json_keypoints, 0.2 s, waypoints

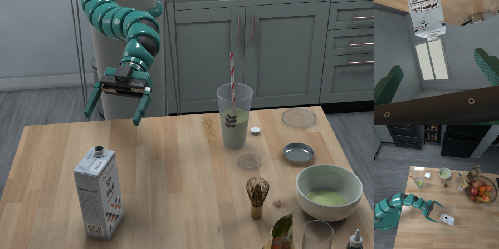R 844 16 252, 87 -36 -34, 38 93 0, 110. Camera 1893 147 928, -83 3 -56, 6 100 -4
{"arm": {"points": [739.2, 58.6, 292.3, 819.3, -44.3, 252.0, 868.3, 76.2, 251.8]}}

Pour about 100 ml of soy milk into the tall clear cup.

{"arm": {"points": [738.4, 58.9, 274.1, 818.5, -43.8, 233.3, 867.4, 76.6, 233.4]}}
